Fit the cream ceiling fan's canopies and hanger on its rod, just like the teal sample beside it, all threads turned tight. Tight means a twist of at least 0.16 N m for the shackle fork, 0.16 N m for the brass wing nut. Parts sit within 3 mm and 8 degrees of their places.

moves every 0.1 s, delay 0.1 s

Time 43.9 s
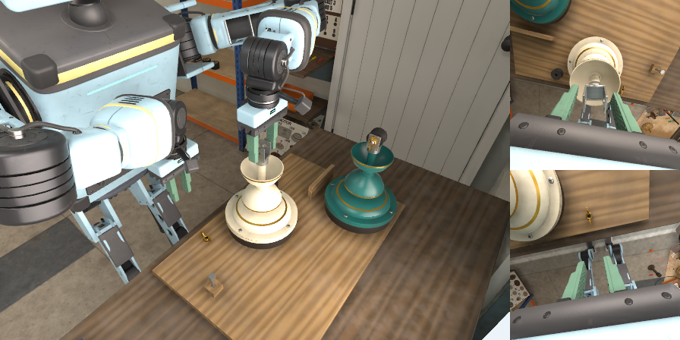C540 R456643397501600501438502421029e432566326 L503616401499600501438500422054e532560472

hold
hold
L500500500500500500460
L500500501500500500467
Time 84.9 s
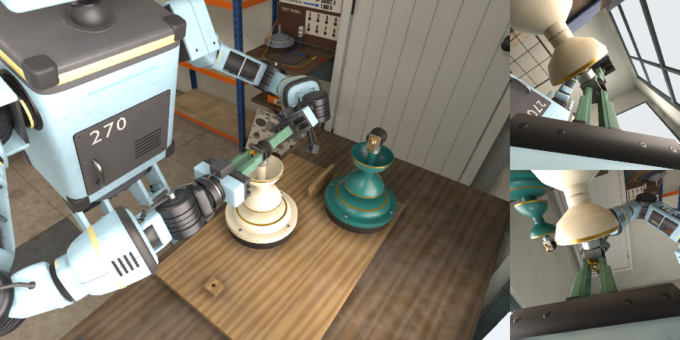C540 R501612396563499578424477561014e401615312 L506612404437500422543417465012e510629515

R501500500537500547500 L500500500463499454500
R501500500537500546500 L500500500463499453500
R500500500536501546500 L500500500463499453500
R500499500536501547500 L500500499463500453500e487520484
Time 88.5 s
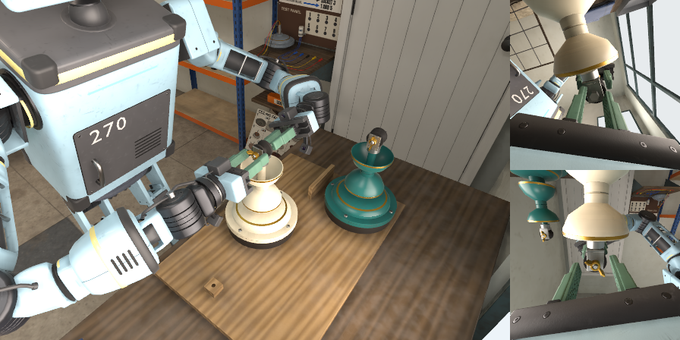C540 R502612396563500578425525561040e400619315 L506613404437500422568453444019e514622518

R499501500501500501468
hold
R500499500500500500500
hold
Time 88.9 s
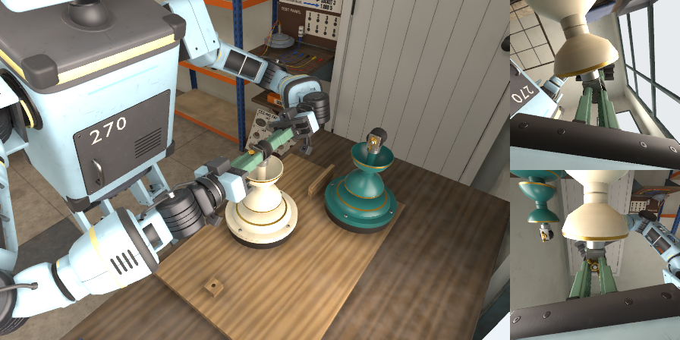C540 R502612396563500578425524561014e400620315 L506613404437500422568453444012e514622518

hold
R500500500 L500500500
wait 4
R500499499
hold
hold
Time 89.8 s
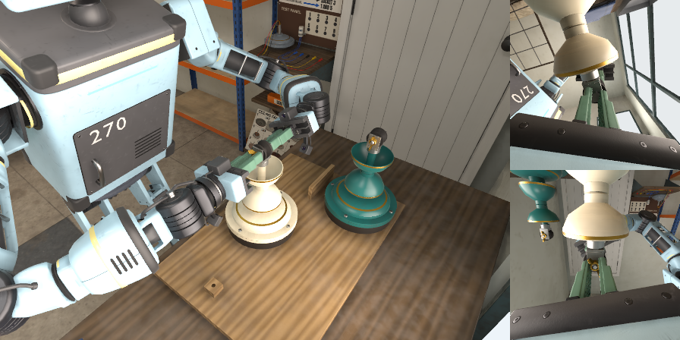C540 R502612396563500578425524561014e400619315 L506612404437500422568452445012e514622518

R500500500516500519500 L500500500485500480500
R500499500531500539500 L500500500469500460500
R500500499537500546500 L499501500463500454500e488521492
R500499499537501547500 L500501500463499454500
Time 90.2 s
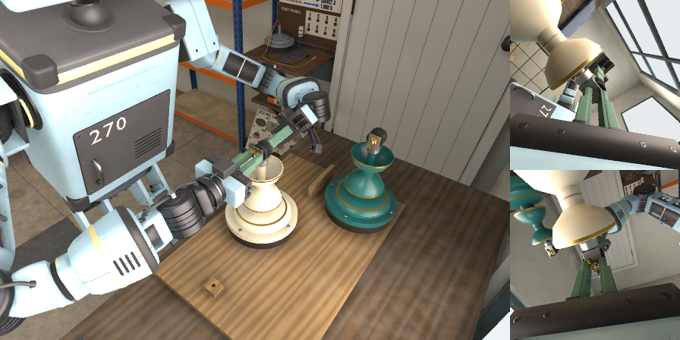C540 R502612396562499578426467559014e401615313 L506612404437500422536411471012e510629515

R500500499537501547500 L500501500463499453500
R500499499536501546500 L500500500464499453500
R501499499537500546500 L500500500464499453500
R501500499537500547500 L500501500463499453500
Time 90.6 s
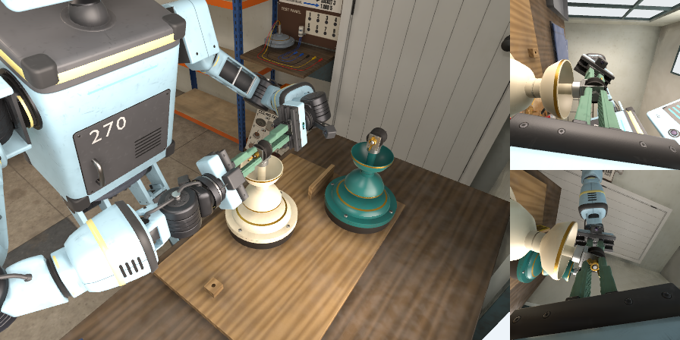C540 R502612396563500578474405520014e403609310 L506612404438499421469408525012e504639510

R500500499537501547500 L500501500463500453500e487518484
R500499499536501546500 L499500500463500453500
R500499499537500546500 L499500500463499453500
R500499499537500546500 L500500500463499453500
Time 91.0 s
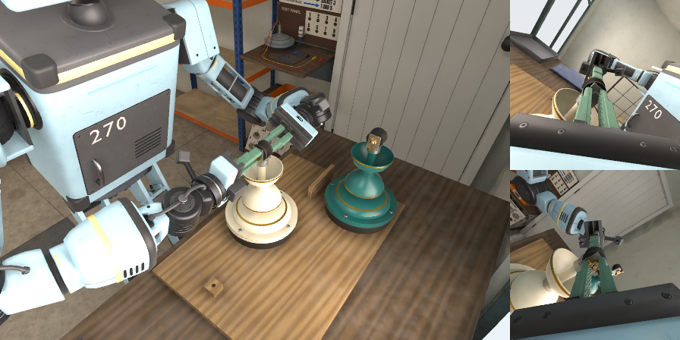C540 R502612397563501578542416467014e405603309 L506612404438498421424475560012e498646502

R500500499537501546500 L500501500464500453500
R500500499535501543500 L500501500466500456500
R500499499522500527500 L500500500478500473500
R500499499508500509534 L500500499492500490516
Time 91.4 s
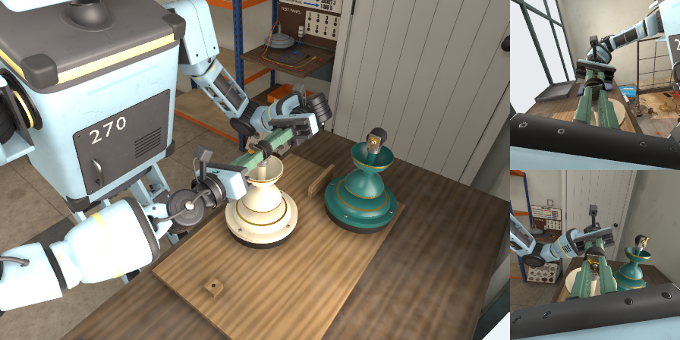C540 R502612397563501578576474440014e406598308 L506612404438498422430546555012e494651495

hold
hold
L499500500
hold
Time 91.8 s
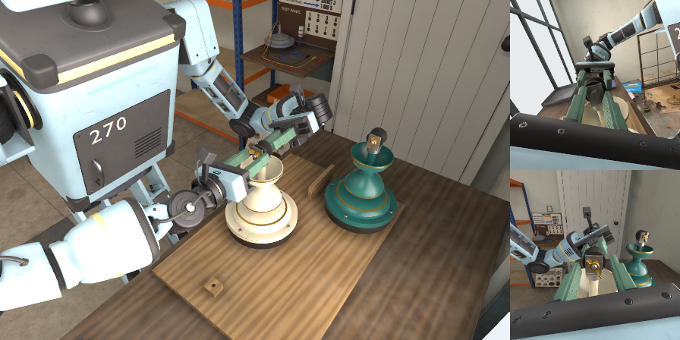C540 R502612396563501578576476439048e406598308 L506613404438498422431548554027e494651494

hold
R500500500497500497500 L500499500503500504500
R500500500484500481500 L500499500515500520500
R500500500471499463500 L500499500529500537500e510490518
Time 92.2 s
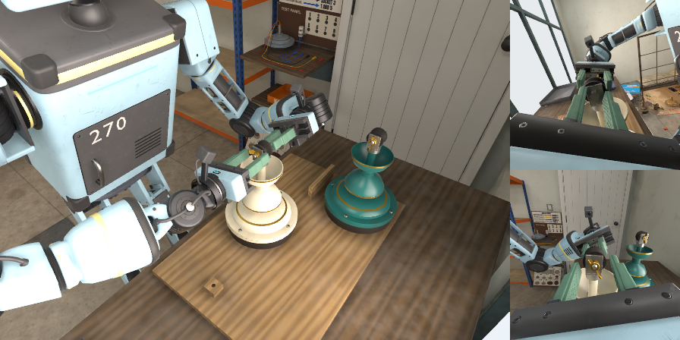C540 R502612396563501578572461442048e406599308 L506612404438498422426534558028e494650496

R500501500464499455500 L500500500536500545500
R500500500463500453500 L500500500537501546500
R500499500464500453500 L500500499537501547500
R500500500464500454500 L500500499537500547500
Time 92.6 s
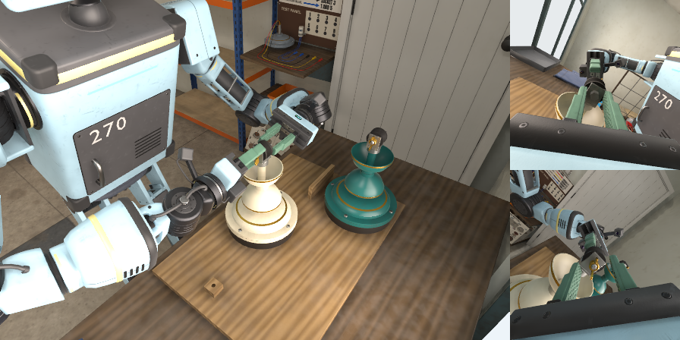C540 R502612396563500578522404482048e404605309 L506612404438499422433449554027e500644504

R500500500463500454500 L500500500537500547500e514481519
R499500500463500454500e497510503 L500500500537500547500
R499500500463500454500 L500500500537500547500
R500500500463499453500 L500500499536500547500
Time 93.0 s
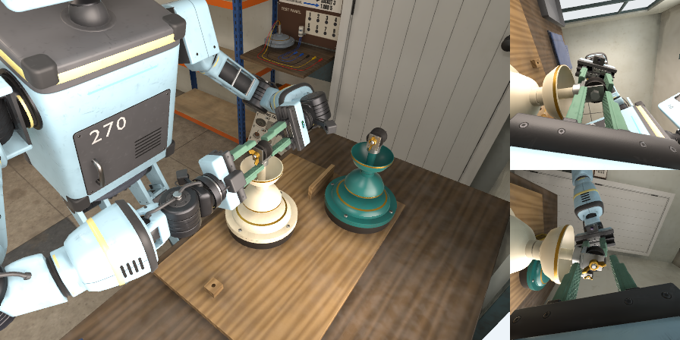C540 R502611396563500577455418537048e403610311 L506612404438500422489401508027e506635512

R500501501463499454500 L500501499537500547500e515477513
R500501500464500454500 L500500500537501547500
R499500500464499453500 L499499500536501547500
R499501500466500457500e496516508 L499500500534500543500
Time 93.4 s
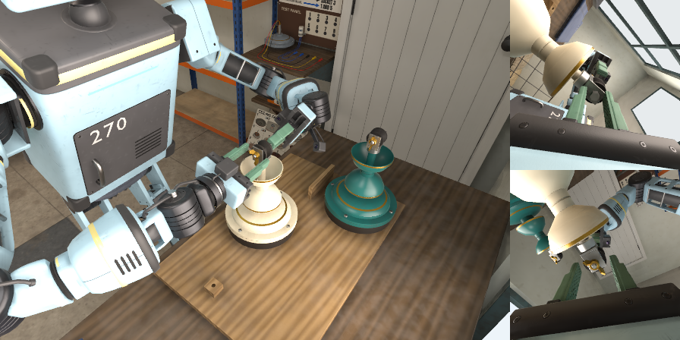C540 R502612396563499578422494562048e401618314 L506613404437500422554428457028e512626516

R500500500479500473500 L499500500522500527500
R500499500492500490460 L500500500508500510472
R500501500499500499460 L500501500
R500500500501500501460
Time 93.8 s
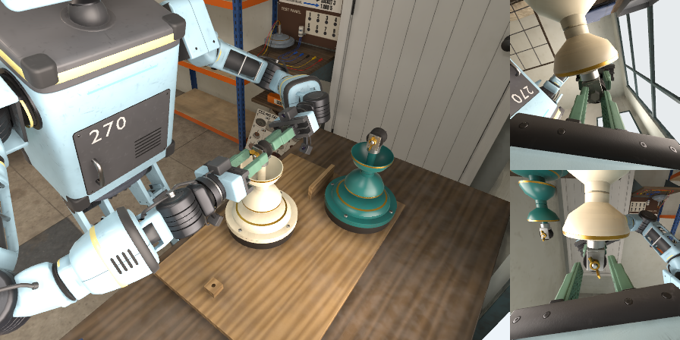C540 R502612396563500578425525561028e400620315 L506613404437500422568453444013e514623518

R500500500501500501472
R500500500500500500500
hold
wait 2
R500500500515500519500 L500500500486500483500
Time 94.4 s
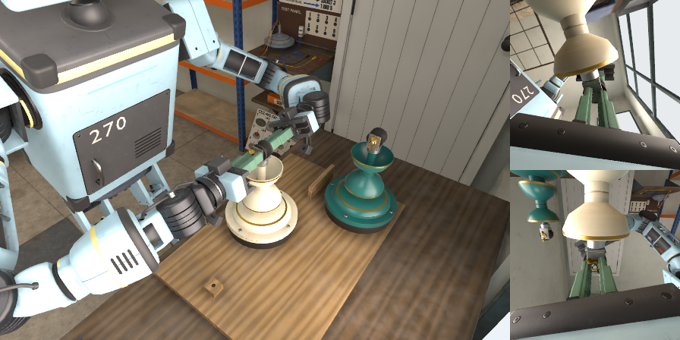C540 R502612396563499578425525561014e400620315 L506613404437500422568452444012e514623518

R500499500529500537500 L500500500472500465500
R500499500534500544500 L500499500468500459500e490518493
R500499500535500544500 L500500500468499459500
R500500500535501544500 L500500500467499459500
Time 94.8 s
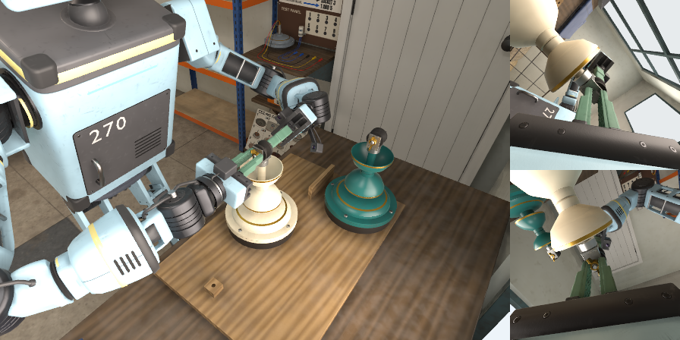C540 R502612396563500578429460557014e402614312 L506612404437500422534410472012e509630515

R500500500535501544500 L500500499467500459500e489520489
R501499499535501544500 L500500499468500459500
R501500500535500544500 L500501500468499459500
R501499500535500544500 L500500500467499459500
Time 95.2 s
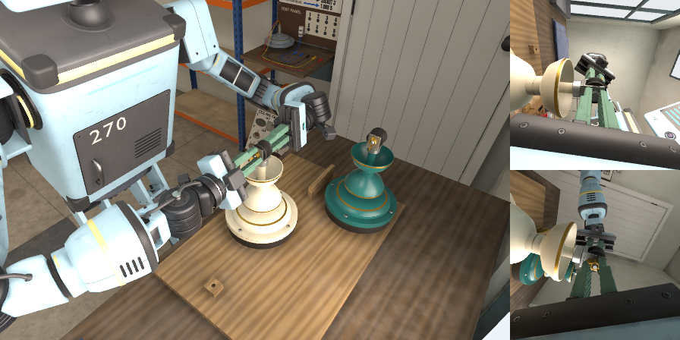C540 R502612396563500578477405519014e403608310 L506612404438500422474406521012e504639509

R500499500535501544500 L500500500468500459500
R500499500535501544500 L500500500468500459500
R501500500535500544500 L500501500468499459500e488513486
R501500500535500543500 L500501500467499459500
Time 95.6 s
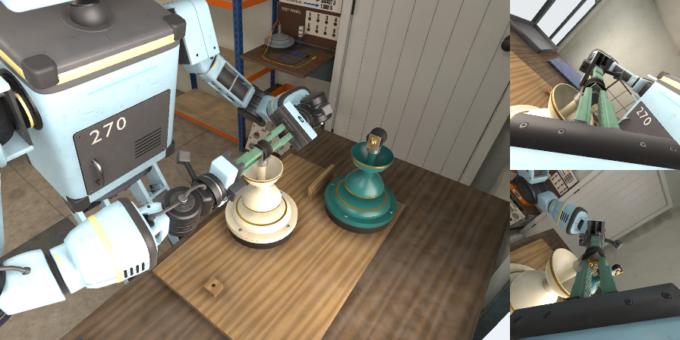C540 R502612397563501578541415467014e405602309 L506612404438499422430457556011e498646502

R500499500535501543500 L499500500467499459500
R500500500535501544500 L499501500468499459500
R500499500534500542500e505484498 L500500500469499460500
R501500499525500532500 L500501499477500470500
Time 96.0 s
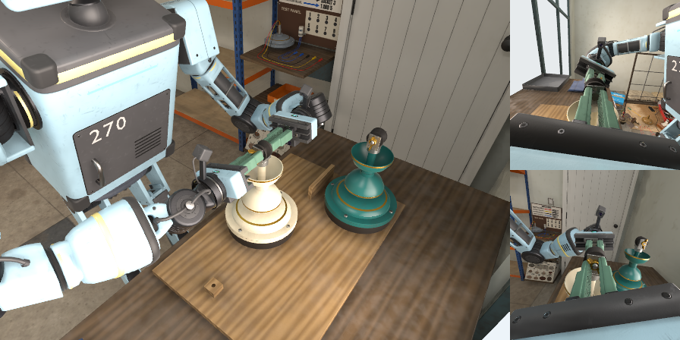C540 R502612397562501578577482439014e407596308 L506612404438498422426533558012e494651495

R501501499516500520500 L501501499485500480500
R501500499510501513500 L500501499490500487500
R501500499507501509500 L500500499493500490500
L500500500495500494500
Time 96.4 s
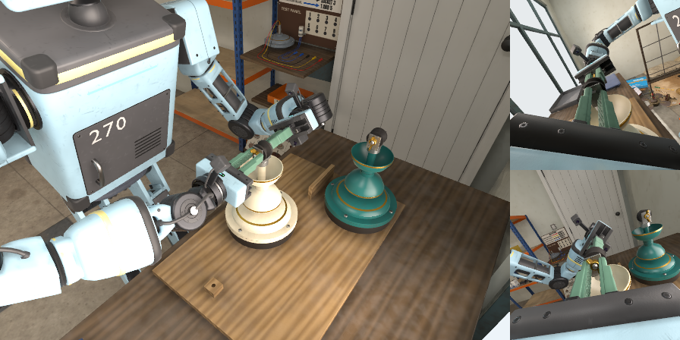C540 R502612397562501578577518438014e408594308 L506613404437498422439563548012e493652493

R501500500502500502500
L499500500499500499500
hold
R500500500502500501500 L499500500500500500500
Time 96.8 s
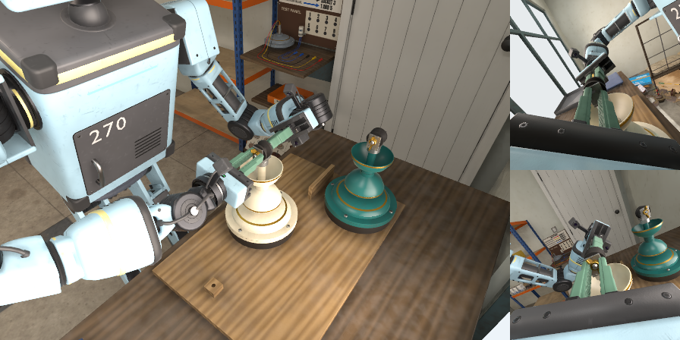C540 R502612397562501578576521439014e408593308 L506613404438498422440566546012e492652492

R500500500505500506500 L499500500506500507500
R500501500509501511500 L499500500512500515500
R500501500511501513500 L499500500514501519500
R500501500510500513500 L499500500514501518518
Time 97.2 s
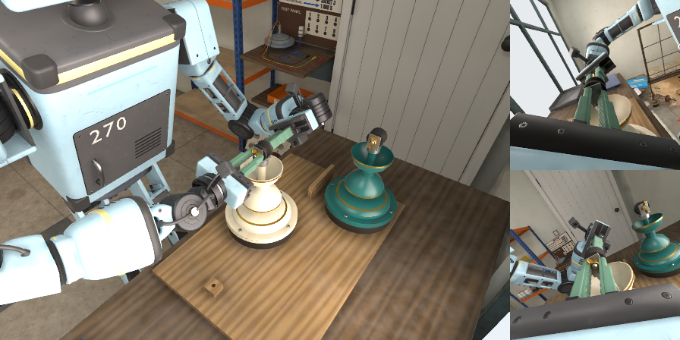C540 R502612397562501578573535441014e408593308 L506613404438499421432551553012e493651495

R500500500506500508500 L499500500509500511500
R500500500502500503500 L499500500503500504500
hold
R500500500500500500536
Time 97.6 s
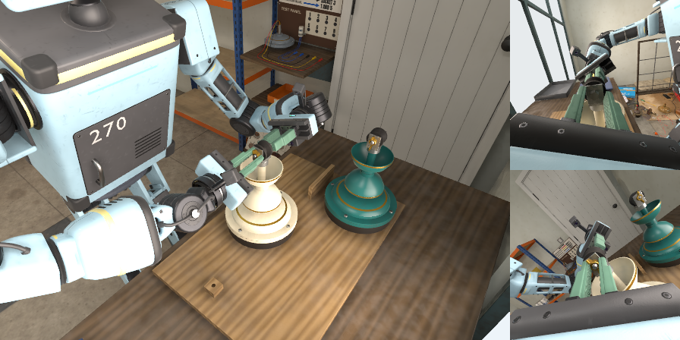C540 R502612397562501578569547445014e408592308 L506613404438499422426536558030e494651496

hold
hold
hold
hold
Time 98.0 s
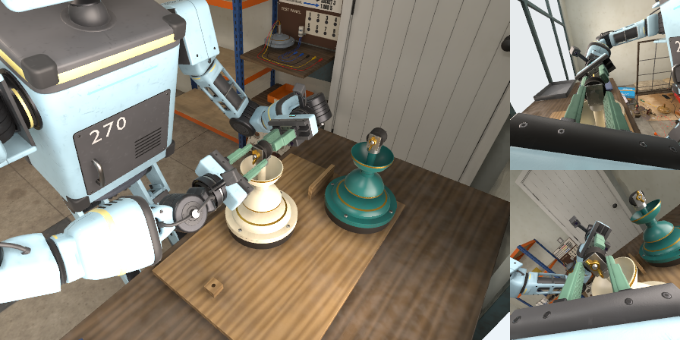C540 R502612397562501578569547445050e408592308 L506613404438498422426536558030e494651496

hold
R499500499 L500500501
R496500495 L504500505
R492500490 L508500510
R488500485 L512500515
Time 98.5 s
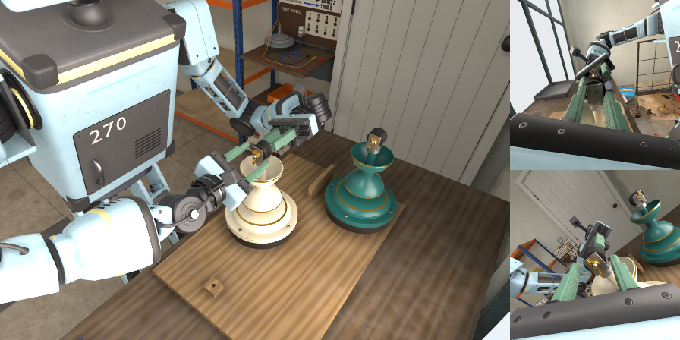C540 R501612395562500578569547445050e406591307 L507613406438498422426536557030e494650497

R485500481 L514500519
R482500478 L517501522
R482500477 L518501523
R486500481 L515500519
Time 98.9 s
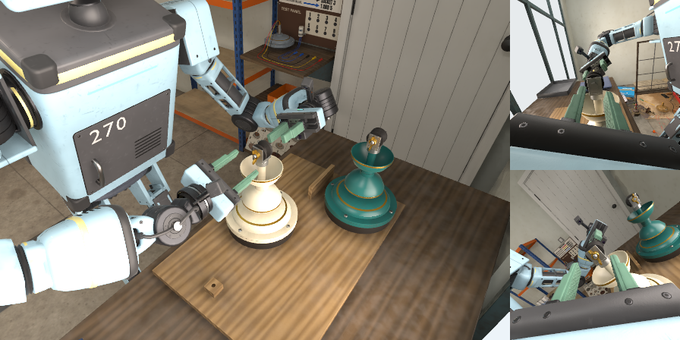C540 R494612387562501578569547445050e397586303 L514613414438499422426536558030e496648502

R490500488 L510500513
R495500494 L505500506
hold
hold
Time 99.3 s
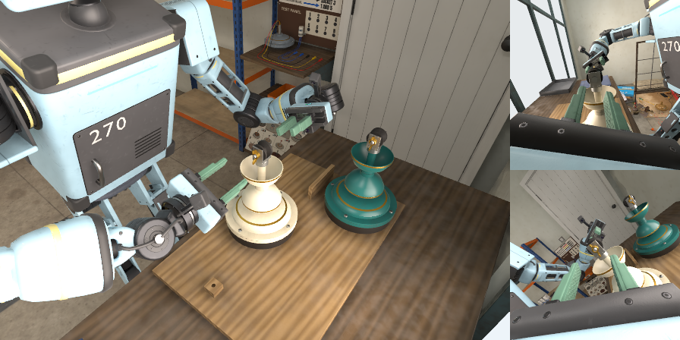C540 R490612382562501578569547445050e394584302 L517613419438499422426536558030e496647503

hold
hold
hold
hold
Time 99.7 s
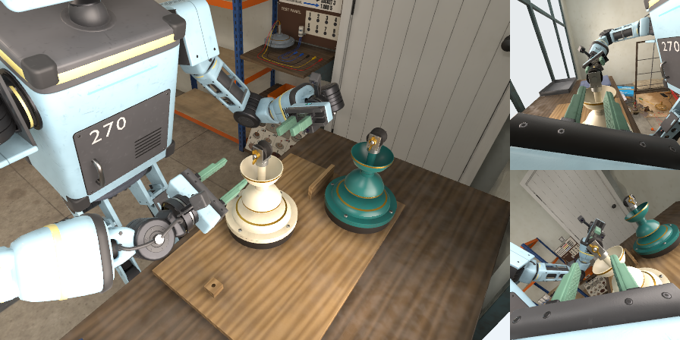C540 R490612382562501578569547445050e394584302 L517613419438499422426536558030e496647503

hold
hold
hold
hold
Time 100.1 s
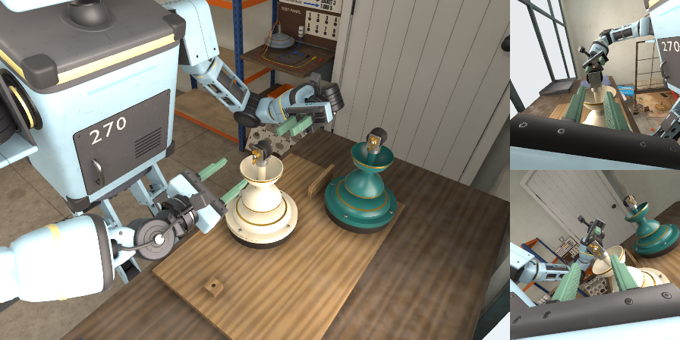C540 R490612382562501578569547445050e394584302 L517613419438499422426536558030e496647503

done
